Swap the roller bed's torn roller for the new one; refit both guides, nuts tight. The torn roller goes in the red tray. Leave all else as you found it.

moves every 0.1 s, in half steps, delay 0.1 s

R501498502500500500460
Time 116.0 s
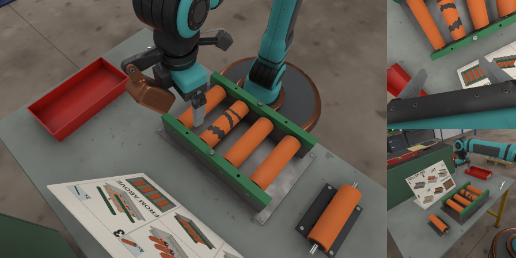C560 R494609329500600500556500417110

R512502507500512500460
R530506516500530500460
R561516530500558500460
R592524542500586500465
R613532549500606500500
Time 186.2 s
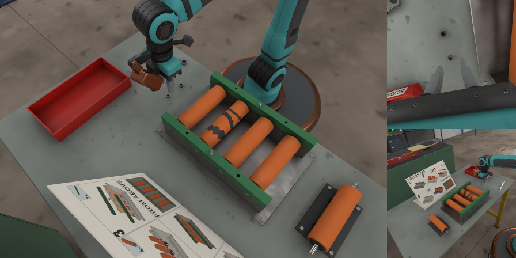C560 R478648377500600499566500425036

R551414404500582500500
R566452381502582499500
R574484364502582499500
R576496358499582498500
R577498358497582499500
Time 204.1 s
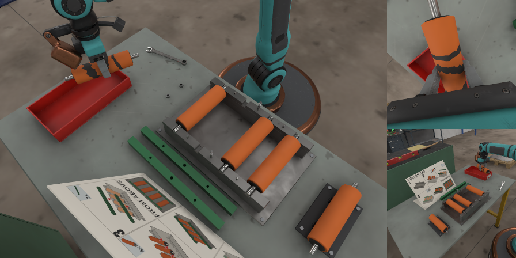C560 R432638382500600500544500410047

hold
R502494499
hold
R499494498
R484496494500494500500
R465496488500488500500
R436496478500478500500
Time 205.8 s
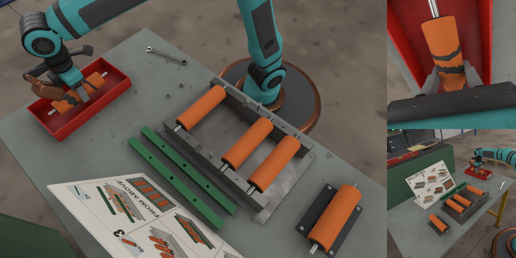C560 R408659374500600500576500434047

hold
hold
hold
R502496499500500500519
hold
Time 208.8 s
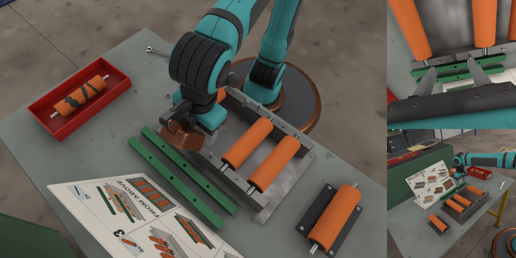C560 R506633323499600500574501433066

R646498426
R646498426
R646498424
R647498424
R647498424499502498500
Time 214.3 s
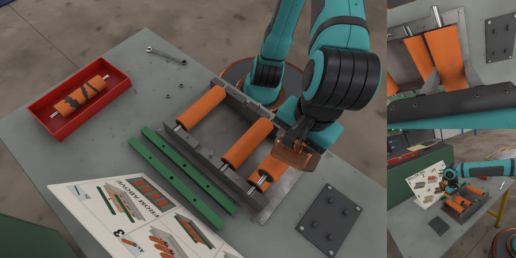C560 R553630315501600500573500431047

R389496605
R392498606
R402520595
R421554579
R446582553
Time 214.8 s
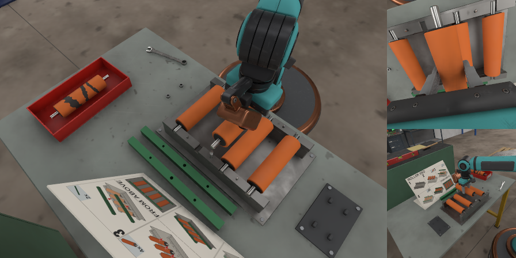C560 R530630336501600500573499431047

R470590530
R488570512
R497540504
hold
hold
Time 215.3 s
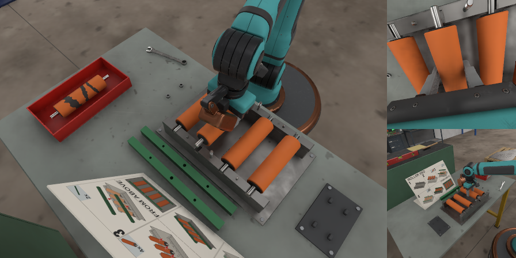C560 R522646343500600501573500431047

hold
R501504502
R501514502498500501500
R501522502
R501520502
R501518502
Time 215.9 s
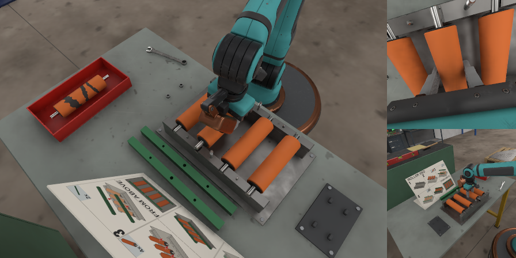C560 R522649343500600500573500431047

R502516504
R502510504
hold
hold
hold
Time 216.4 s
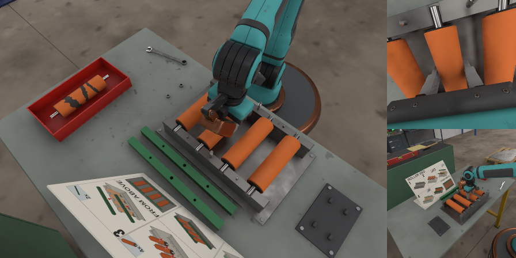C560 R523653343500600500573500431047

R500498500500500500513
hold
hold
hold
R502476504
R502438504
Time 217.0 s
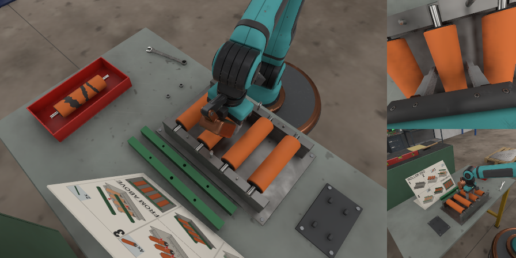C560 R522653343500600500573500431060

R493402495500512500500
R480382481500536500500
R453398454500566500500
R424432426500592500500
R402468403500610500500
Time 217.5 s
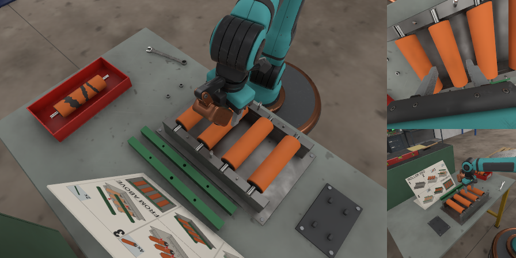C560 R519635340500600500560500420060

R391492391500618500500
R387498388500620500500
R387500388500620500500
R396520397500616500500
R411554414498610501500
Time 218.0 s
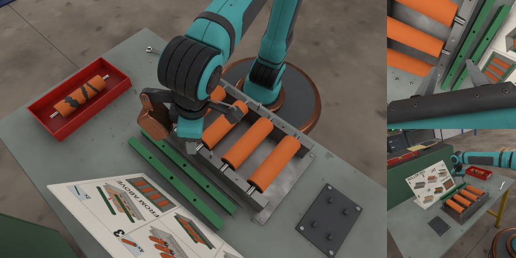C560 R498631317500600500481500402060

R440582440498586501500
R467592469498552501500
R488574490
R498544501
hold
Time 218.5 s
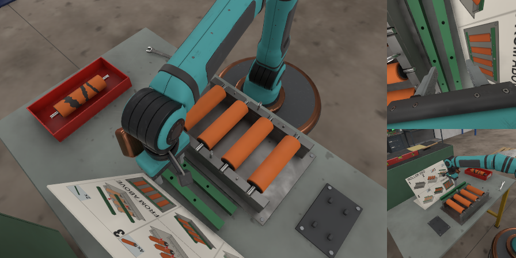C560 R485646305500600500432500427060

hold
hold
R501526502500500500476
R501552502
R501570502
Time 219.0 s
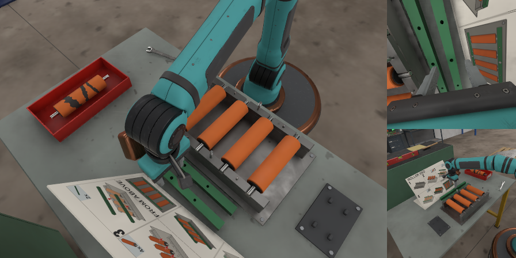C560 R485651305500600500431500427045

R501564502
R502540504
hold
hold
hold
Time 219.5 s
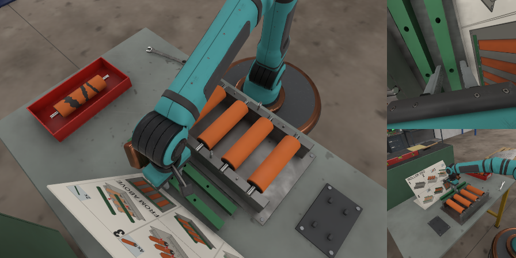C560 R485661305500600500431500427036

hold
R499498503500500500464
hold
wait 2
R501492502
R501470502
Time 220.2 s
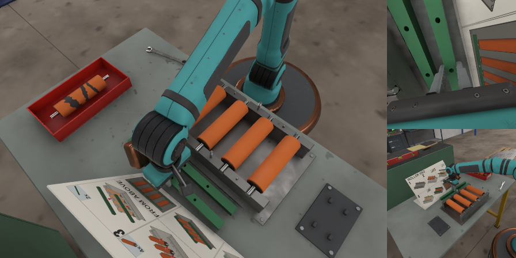C560 R485661305500600500431500427022

R501440502
R501400502
R502372504
R509356509
R520360519
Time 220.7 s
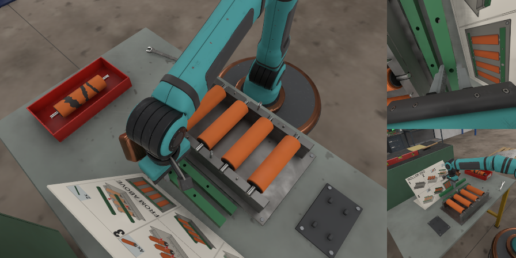C560 R485648305500600500431500427022

R552394543
R583434566
R608470585
R618486591
R619494593
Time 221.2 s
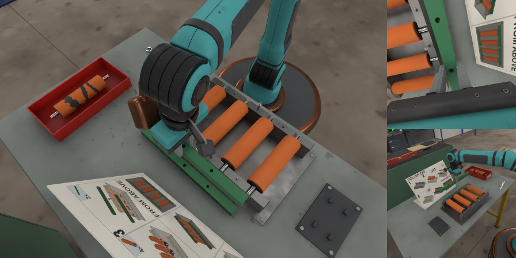C560 R497628314500600500431500427022

R620496595
R620496595
R620496595
R620498595
R619500593
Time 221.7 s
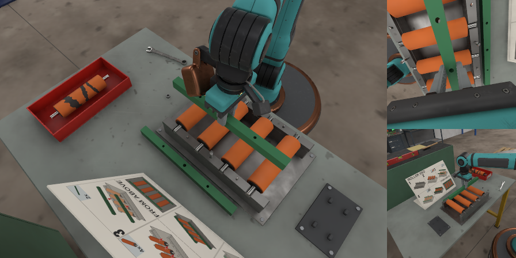C560 R522628334500600499431499427022

R612506588
R598514577
R568524553
R540530532
R515524513
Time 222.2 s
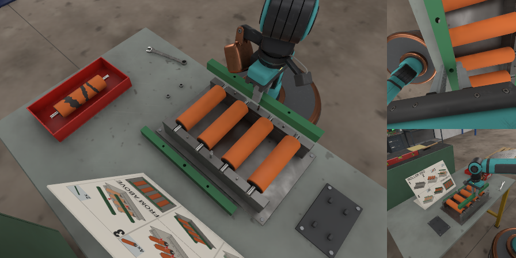C560 R544630351500600499431499427022

hold
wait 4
R503498501
hold
hold
hold
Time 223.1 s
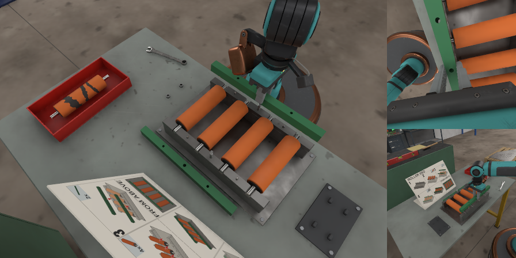C560 R546634352500600500431500427022

R501508502
R501518502
R501528502
R501528502
R501528502
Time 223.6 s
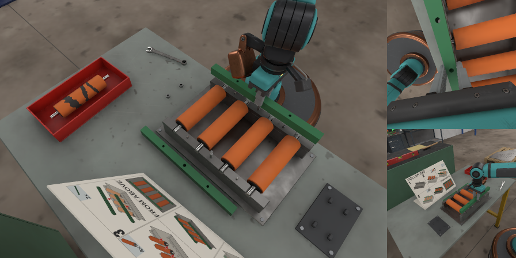C560 R546637352500600500431500427022

R501528502
R501528502
R501526502
R501518502
hold
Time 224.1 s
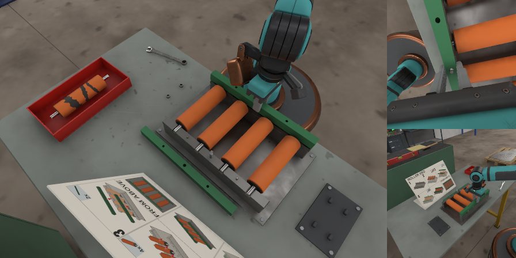C560 R546644352500600500431500427022

R501500502
hold
hold
R501496502
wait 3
R501498502500500500514
hold
hold
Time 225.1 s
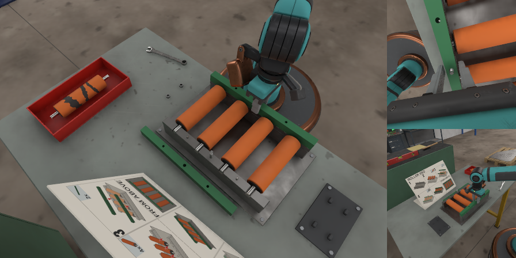C560 R546644352500600500431500427036

hold
R500484500
R496448497
R477422485
R440424458
R401450430
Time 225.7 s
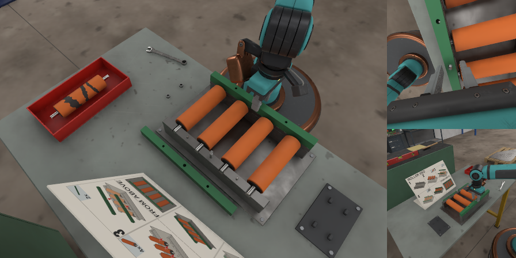C560 R545638351500600500431500427036

R377476411
R369492404
R367498405
R367500405
R365500406
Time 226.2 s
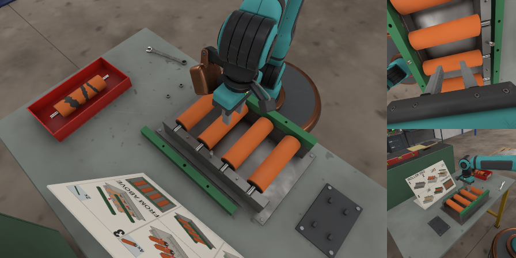C560 R521632334501600500432501427036

R371512409
R388542421
R413574440
R450592466499500503500
R479584488
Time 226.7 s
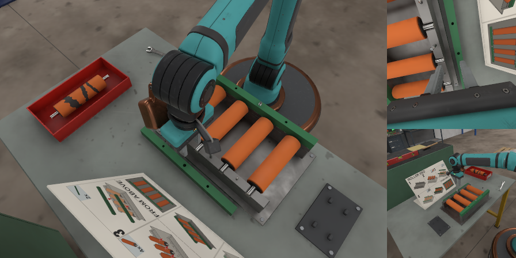C560 R496637315501600500432501427036

R496554500
hold
hold
hold
R501526502
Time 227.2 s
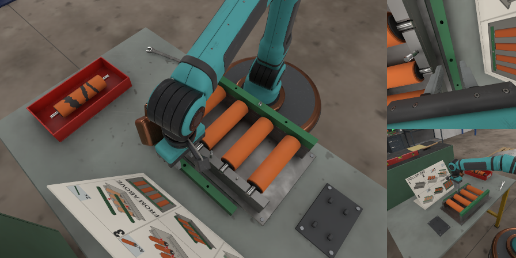C560 R493649313500600500432500427036

R502552504
R502570504
R502564504
R501540502
R501518502
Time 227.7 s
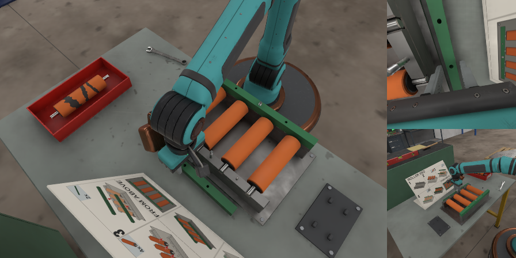C560 R493659314500600500432500427036

hold
hold
hold
R501498502500500500464
hold
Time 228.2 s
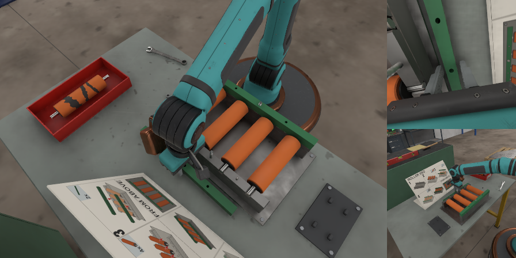C560 R493661313500600500432500427036

hold
hold
R499482503
R499454503
R501412502
R502374504
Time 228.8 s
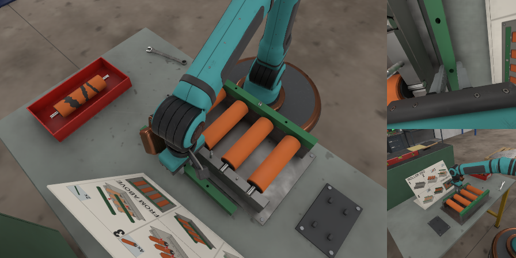C560 R493659313500600500432500427022

R512354503
R529350506
R560382509
R594434510
R598488510
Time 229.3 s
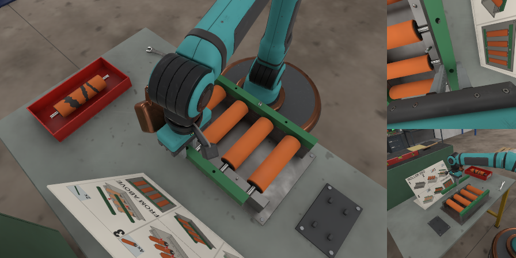C560 R497632314499600500432500427022

R572520507
R536528505
R512520503
hold
hold
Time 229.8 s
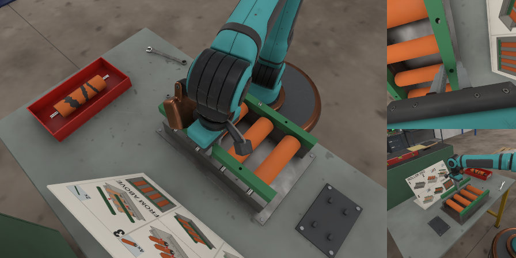C560 R511633315500600500432500427022

hold
hold
R500508504
R500518504
R502526504
R501528502
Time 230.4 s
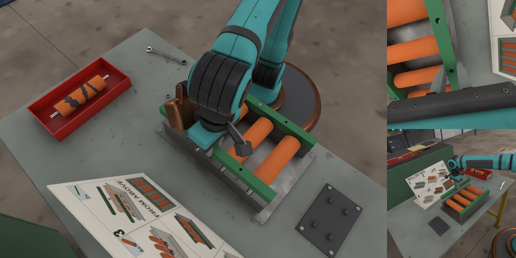C560 R511635315500600500432500427022

R501528502
R501528502
R501528502
R501526502
hold
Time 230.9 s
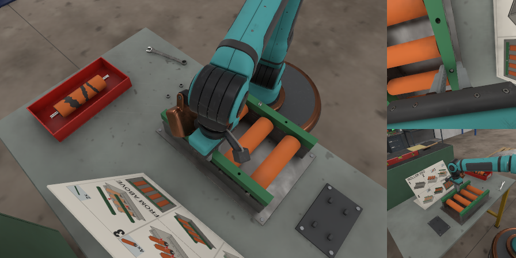C560 R511642315500600500432500427022

hold
hold
R501498502
hold
R501496502
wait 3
R500498504500500500514
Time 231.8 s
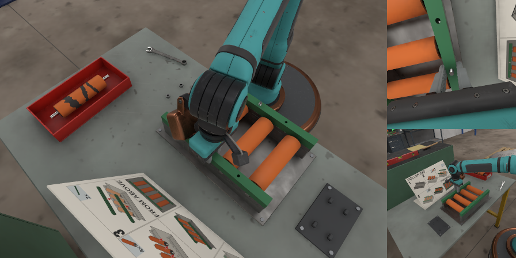C560 R511644315500600500432500427022

hold
hold
R501496502
R501494502
R501470502500498500500
R499438507500492500500
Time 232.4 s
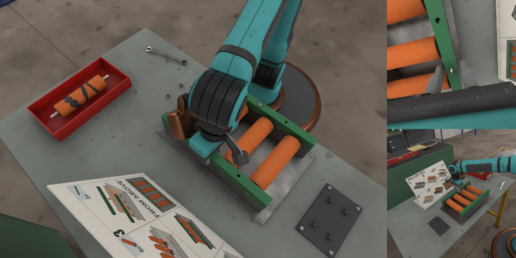C560 R511644315500600500432500427036

R489424541500476500500
R476434583498456501500
R464460622500440500500
R459480640500432500500
R457492644500430500500
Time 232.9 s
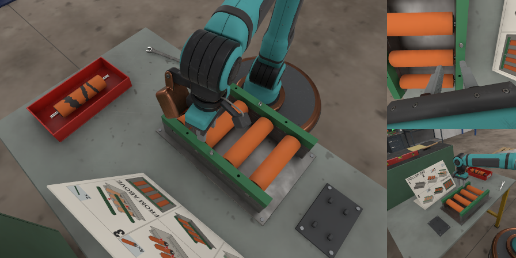C560 R507633328500600500453500412036

R457498644500430500500
R457498645500430500500
R457498645501430502500
R457498645501430502500
R457500644501430502500
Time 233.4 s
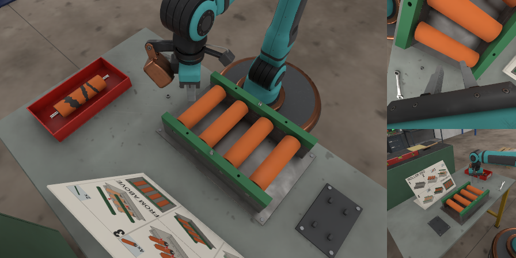C560 R498632358500600499503499400036

R458514641501430502500
R460532633501430502500
R469568606501432502500
R478600573503432501500
R488612539503440501500
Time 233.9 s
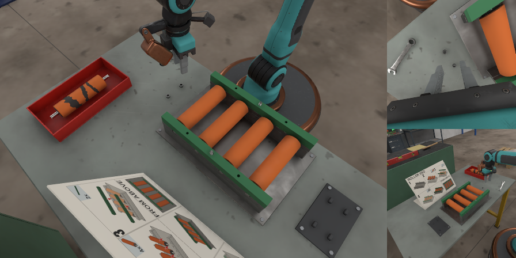C560 R489639385500600499551499414036

R495600518503452501500
R501564506501470502500
hold
hold
hold
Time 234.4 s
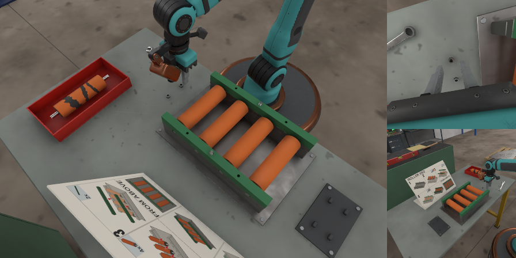C560 R488655389500600500573500431036

R501506502500464500488
R502516504500432500500
R502528504500418500500
R502534504500432500500
R501536502500458500500
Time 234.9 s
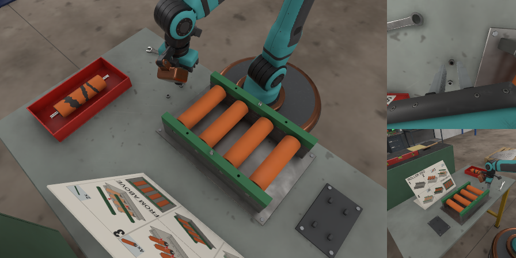C560 R488658389500600500592500460024

R503534501
R503522501
hold
hold
hold
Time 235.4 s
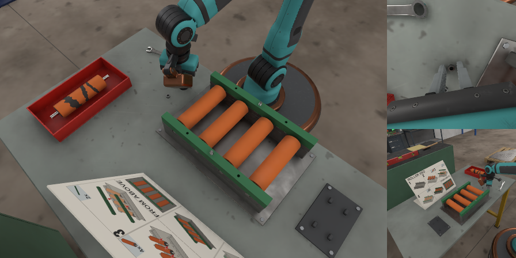C560 R488664389500600500596500473024

R501498502500500500476
hold
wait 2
R503494501
R503470501
R502440499500494500500
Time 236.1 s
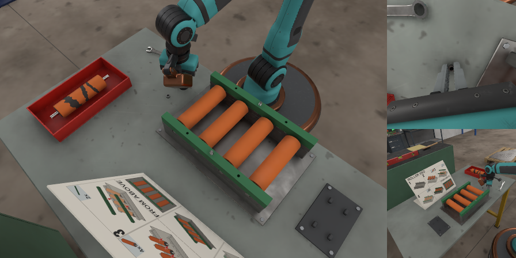C560 R488664389500600500596500473012

R504404498498460501500
R507378496500418500500
R522364489500384500500
R541366475500370500500
R572398456500364500500
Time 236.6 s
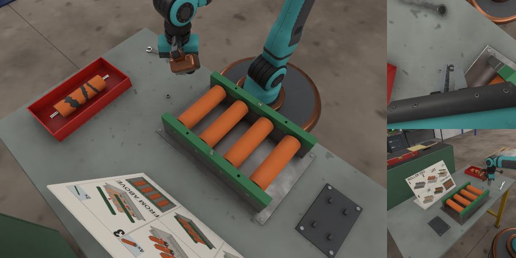C560 R489645388499600500600501510012

R600436436502362499500
R621472423502362499500
R630488419501362497500
R633498417499362498500
R633498417499362498500
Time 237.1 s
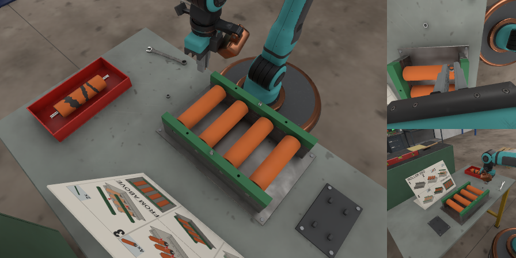C560 R509631376499600500545500589012

R633500417499360498500
R631500418501362497500
R621508423501372497500
R605516433499388498500
R574526455499414498500
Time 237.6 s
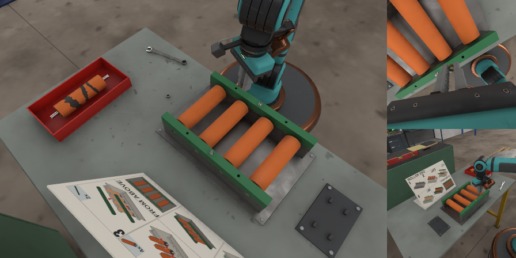C560 R536631358499600501449499586012

R544530476499438498500
R520524490499466498500
R507514496
hold
hold
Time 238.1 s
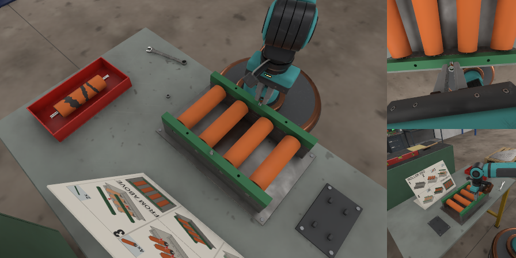C560 R546636352500600500417500556012

hold
R501504502
R501510502
R501516502
R501516502
R501512502
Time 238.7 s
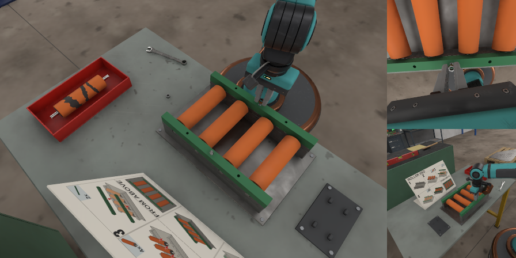C560 R546638352500600500417500556012

R501506502500506500500
R499500503500544500500
R500500504500588500500
R500500504500622500500
R500500504500634500500
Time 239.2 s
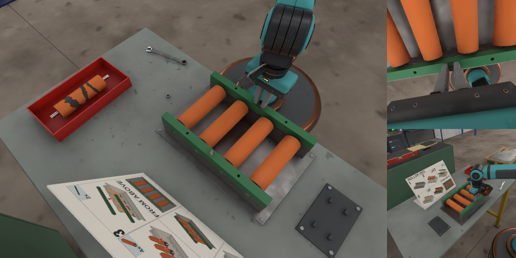C560 R546640352500600500430500572012

R502500504500638500500
R502500504500638500500
R502500504500640500500
R502500504500638500500
R502500504500638500500
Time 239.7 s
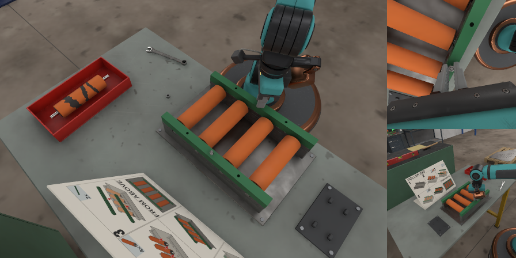C560 R546640352500600500522500597012

R502500504500638500500
R502500504500640500500
R502500504500640500500
R503500501500638500500
R503500501500638500500
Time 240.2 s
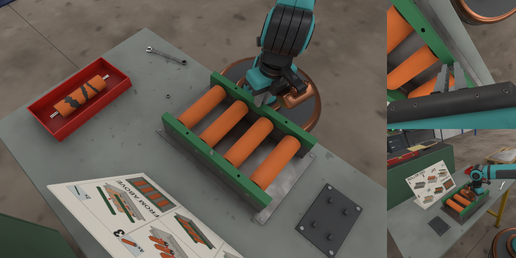C560 R546640352500600500595500532012

R503500501500638500500
R501500502498640501500
R501500502498640501500
R501498502500638500500
R501498502500638500500
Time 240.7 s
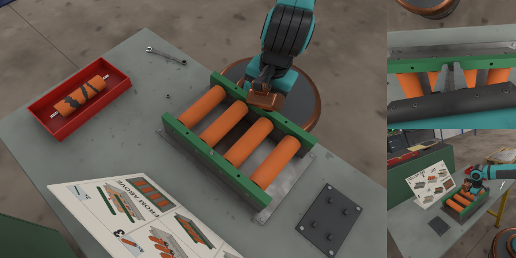C560 R546640352500600500577500437012

R501498502500638500500
R501498502500638500500
R501498502500638500500
R501498502500638500500
R499498503500638500500
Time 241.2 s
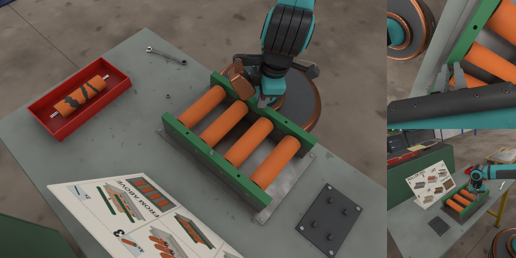C560 R546640352500600499487499401012

R499498503502638499500
R499498503502636499500
R499498503502636499500
R500498504500636500500
R500498504500618500500
